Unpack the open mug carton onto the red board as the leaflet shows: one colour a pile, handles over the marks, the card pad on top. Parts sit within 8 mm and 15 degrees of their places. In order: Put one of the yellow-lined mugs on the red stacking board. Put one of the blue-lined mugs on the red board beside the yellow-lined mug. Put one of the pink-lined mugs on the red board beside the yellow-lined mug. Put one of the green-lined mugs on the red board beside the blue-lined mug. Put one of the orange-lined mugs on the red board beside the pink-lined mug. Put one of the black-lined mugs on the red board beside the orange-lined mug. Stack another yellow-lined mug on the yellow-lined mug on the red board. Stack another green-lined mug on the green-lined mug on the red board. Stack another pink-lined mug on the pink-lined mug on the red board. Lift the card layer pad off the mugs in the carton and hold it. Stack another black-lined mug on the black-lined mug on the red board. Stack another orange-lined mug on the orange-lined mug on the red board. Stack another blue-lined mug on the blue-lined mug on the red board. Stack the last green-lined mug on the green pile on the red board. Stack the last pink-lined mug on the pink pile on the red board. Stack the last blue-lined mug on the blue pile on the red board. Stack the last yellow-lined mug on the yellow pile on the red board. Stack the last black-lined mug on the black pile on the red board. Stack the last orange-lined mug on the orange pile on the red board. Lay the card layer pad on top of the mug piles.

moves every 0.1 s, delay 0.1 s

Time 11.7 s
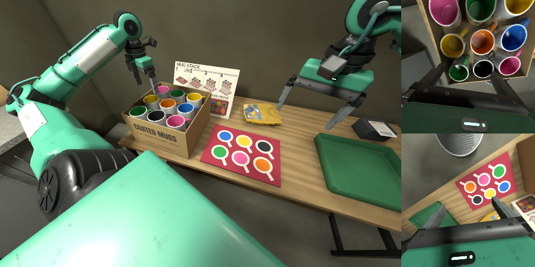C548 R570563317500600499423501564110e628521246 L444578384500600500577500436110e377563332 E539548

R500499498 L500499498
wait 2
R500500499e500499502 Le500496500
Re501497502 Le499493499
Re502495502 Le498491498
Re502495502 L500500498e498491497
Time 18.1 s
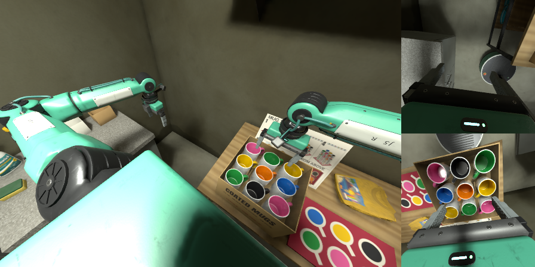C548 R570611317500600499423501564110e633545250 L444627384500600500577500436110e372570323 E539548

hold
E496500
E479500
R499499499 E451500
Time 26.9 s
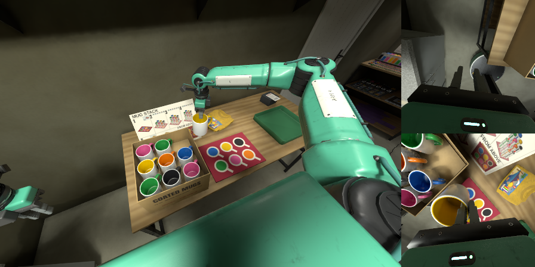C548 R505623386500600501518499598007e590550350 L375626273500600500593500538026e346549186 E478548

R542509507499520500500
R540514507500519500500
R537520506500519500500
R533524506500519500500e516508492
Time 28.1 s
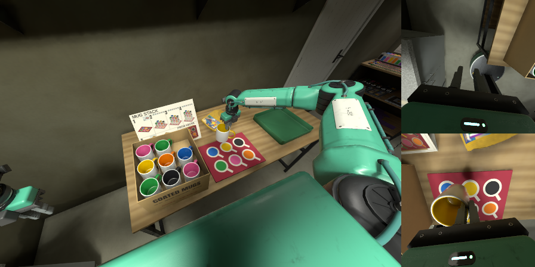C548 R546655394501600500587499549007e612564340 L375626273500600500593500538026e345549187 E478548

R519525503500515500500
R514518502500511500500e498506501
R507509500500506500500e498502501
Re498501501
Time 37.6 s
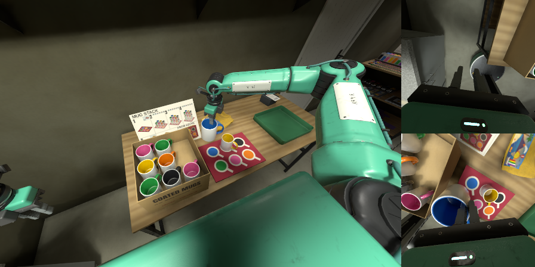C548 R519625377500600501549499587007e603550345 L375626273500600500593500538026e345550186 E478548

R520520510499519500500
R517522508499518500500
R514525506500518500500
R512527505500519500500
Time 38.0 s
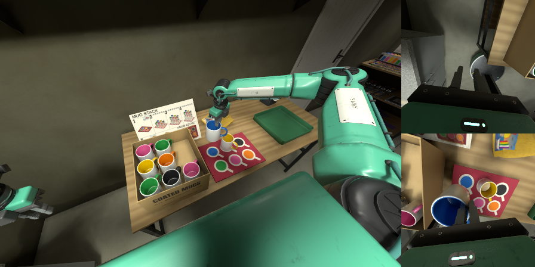C548 R527635382501600500571499570007e607554343 L375626273500600500593500538026e345550186 E478548

R511528505500519500500e499510501
R510527504500518500500e498509501
R508523503500515501500e498509501
R506518502500512501500e498508501
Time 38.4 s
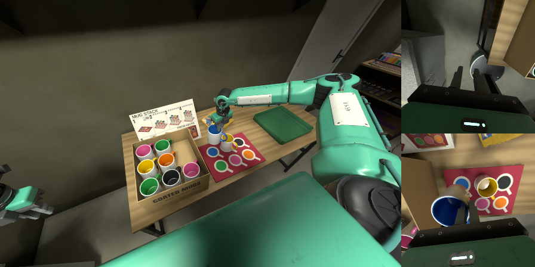C548 R531648384501600500588499548007e607558343 L375626273500600500593500538026e345550186 E478548

R504508500500507500500
R502502499
hold
R500498499500500501500
hold
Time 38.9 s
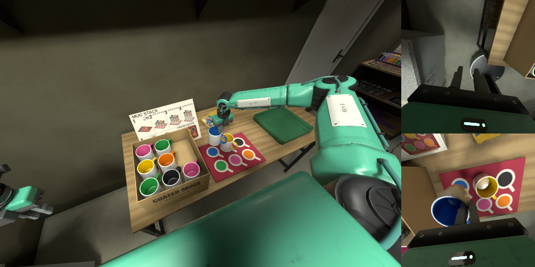C548 R532652385501600500592499540007e607560343 L375626273500600500593500538026e345550186 E478548

R501500498
R500508497500500501500
R500519497499501502500
R500532497
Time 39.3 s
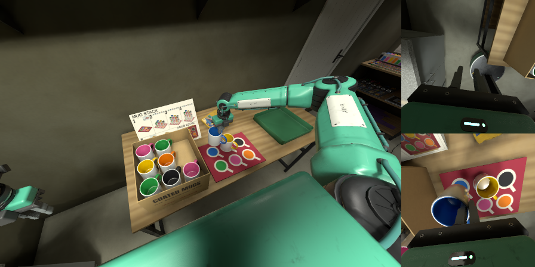C548 R532653384501600500592499540007e607561343 L375626273500600500593500538026e345550186 E478548

R501542497500501501500
R501544498
R500539498500502501500e486518505
R500528498
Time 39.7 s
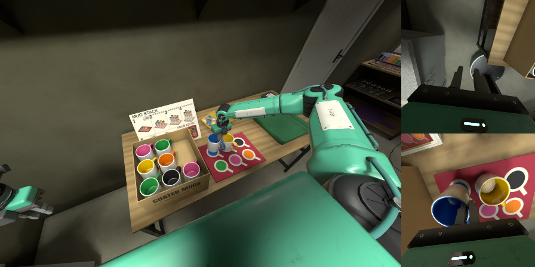C548 R532670383499600500592501539007e604569344 L375626273500600500593500538026e345550186 E478548

R500519499
R500512499
R501509499500500500510
R501504499
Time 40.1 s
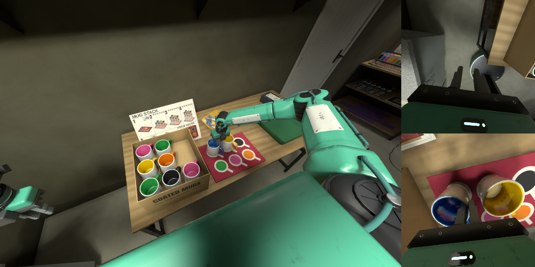C548 R532680383499600500593501537007e600574345 L375626273500600500593500538026e345550186 E478548

hold
hold
hold
hold
R501489499500500499500
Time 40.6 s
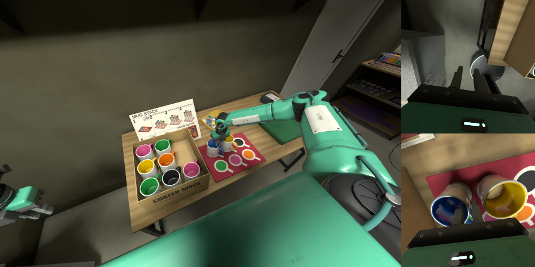C548 R532682383499600500593501537017e600575345 L375626273500600500593500538026e345550187 E478548

R501478499501499499500
R499470498501496500500
R498470494500493500500
R492472489500488500500
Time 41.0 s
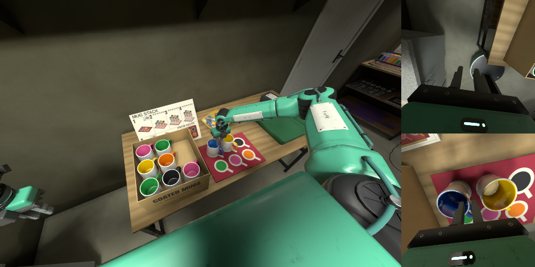C548 R532673383500600501591500541017e602571345 L375626273500600500593500538026e345550187 E478548

R488478485500483499500
R485483482500480499500e494491504
R483485480500480500500e494491504
R483487479500481500500e493493504
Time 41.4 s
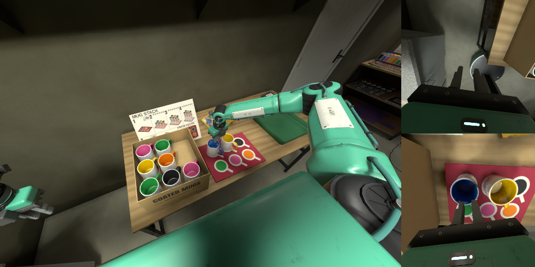C548 R526664377500600501578499562017e603566345 L375626273500600500593500538026e345550187 E478548

R483489478500481500500e490495505
R482490478499481500500
R482490478499481500500
R482490478500481500500
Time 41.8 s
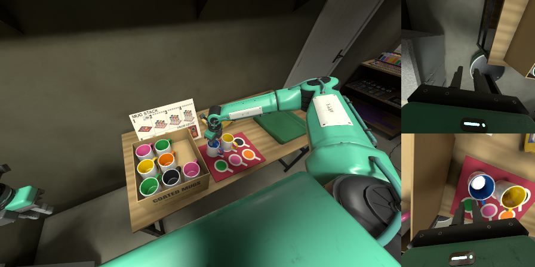C548 R518659368500600500558500582017e600563347 L375625273500600500593500538026e345550187 E478548

R483491478500480500500
R483490478500480500500
R483490478500481500500
R482490478500481500500
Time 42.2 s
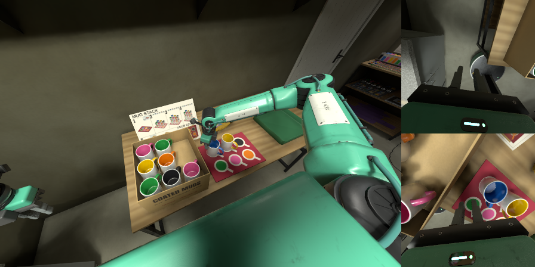C548 R511655359500600500532500595017e596562349 L375625273500600500593500538026e345550187 E478548

R482490479500481500500
R482490478500481500500e482493507
R483491478500481500500
R481490476499481500500
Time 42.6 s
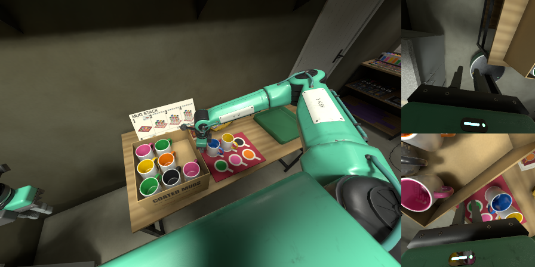C548 R504651351501600501505499600016e589559351 L375625273500600500593500538026e345550186 E478548

R477486474499480501500
R475483474500480502500
R475484475500481502500
R480489477499482501500
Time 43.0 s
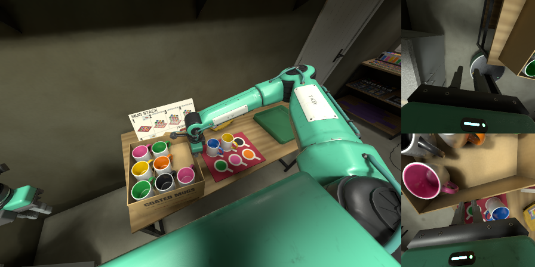C548 R495646341501600501475499597017e581557353 L375625273500600500593500538026e345550186 E478548

R483491480499482501500
R486492482499483501500
R489493484500486500500e483494503
R494496490500492500500e489494502
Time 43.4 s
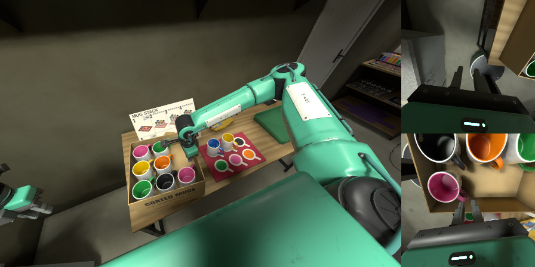C548 R489643333500600500453500588017e573556355 L375625273500600500593500538026e346550186 E478548

Re495498501 Le500496504
R501500499
hold
hold
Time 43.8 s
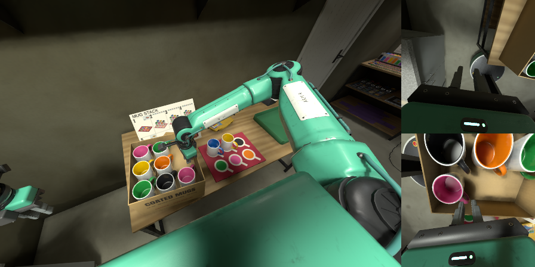C548 R487643331500600500447500585017e570555355 L375626273500600500593500538026e346550187 E478548

hold
hold
R502500500
hold
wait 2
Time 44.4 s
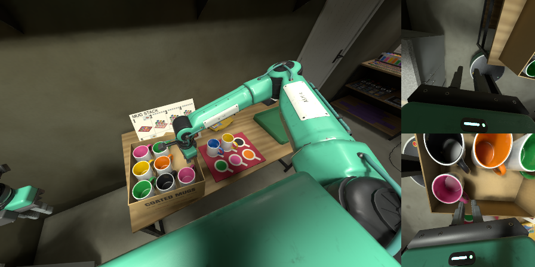C548 R487643331500600500447500585017e571555355 L375625273500600500593500538026e346550187 E478548

R497503493500502500500
R492506487500504500500
R490509485500505500500
R490510486500505500500
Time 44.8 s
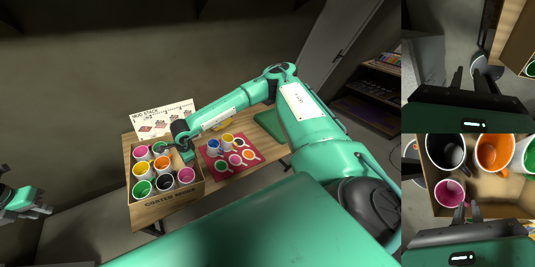C548 R484645328500600500450500587017e567556356 L375625273500600500593500538026e345550187 E478548

R493513490
R497515494
R500517497
R501519498
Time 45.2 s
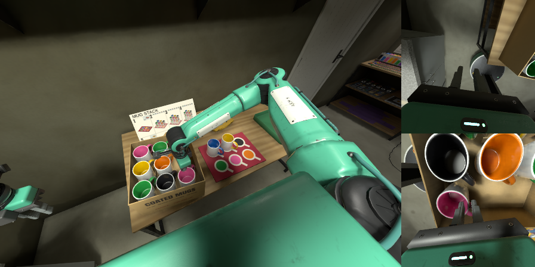C548 R482650325500600500454500589017e562560356 L375625273500600500593500538026e346550187 E478548

R502516499
R502512500
R501506500
hold
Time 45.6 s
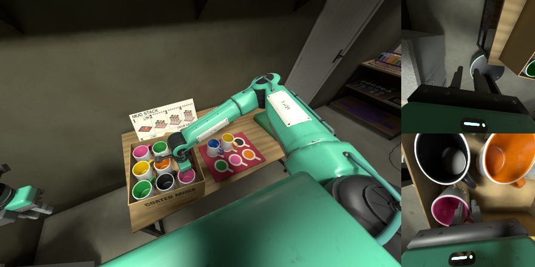C548 R482658325500600500454500589017e561565356 L375625273500600500593500538026e346550187 E478548

hold
R502499499500500500483
hold
hold
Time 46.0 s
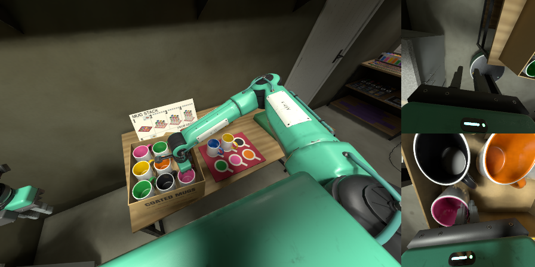C548 R482658324500600500453500589007e561565356 L375625273500600500593500538026e346550187 E478548

R501500500
hold
hold
R501490499502500501500
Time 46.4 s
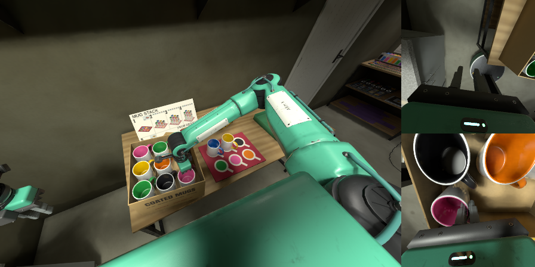C548 R482658325500600499453501589007e561565356 L375625273500600500593500538026e346550187 E478548

R501479500
R501466500e505478501
R501457499e505473500
R501450498e506470499
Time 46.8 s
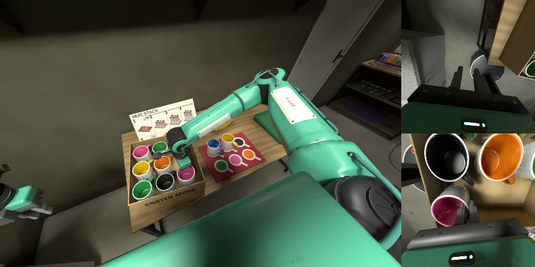C548 R482650325500600501454499589007e562561356 L375625273500600500593500538026e346550186 E478548

R502449499500501500500e507471498
R506456502500505500500e511475497
R512464505500510500500
R522475511500515500500
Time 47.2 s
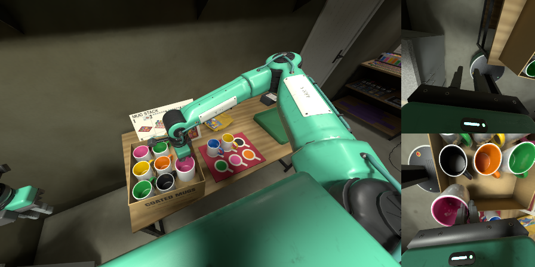C548 R482630325499600501456499590007e566548355 L375625273500600500593500538026e346550187 E478548

R531481517500518500500
R537489520499519500500
R539493521499519500500e544498489
R539497521500519500500e541498487
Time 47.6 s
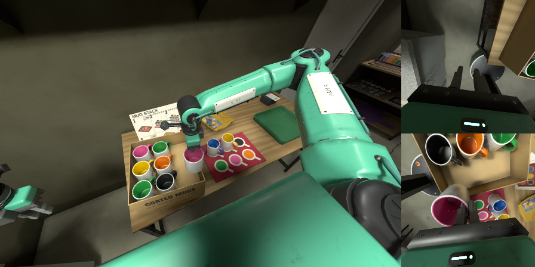C548 R495622333500600501483499599007e581545352 L375625273500600500593500538026e346550187 E478548

R538498520500519500500
R538498520500519500500
R539498520500519500500
R539500519500519500500
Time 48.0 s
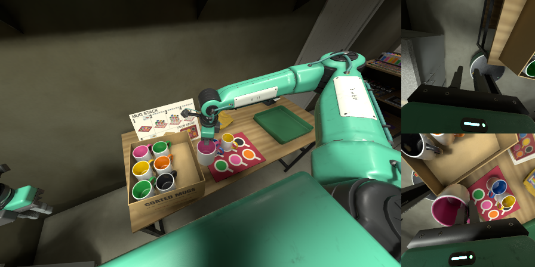C548 R511621342500600501511499599007e600545346 L375625273500600500593500538026e346550186 E478548

R539501518500519500500e533505481
R539504518500519500500e531503480
R539507517500519500500
R538511516499520500500
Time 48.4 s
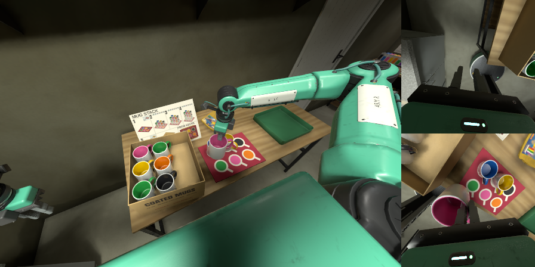C548 R527624350500600502539499592007e615547337 L375626273500600500593500538026e345549187 E478548

R537513516499519500500
R535517515500519500500
R534520514500519500500
R533522512500519500500
